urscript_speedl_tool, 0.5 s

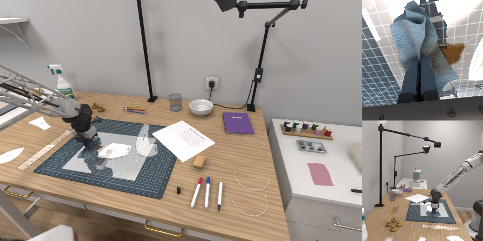R -482 601 710, 0 100 0, 98 0 -21, 3. Camera 624, -2 55 84, 100 3 0

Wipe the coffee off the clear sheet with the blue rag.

speedl(in_tool([-0.001, 0.068, 0.001, 0.00, 0.00, 0.00]), a=5)
rq_move(244)
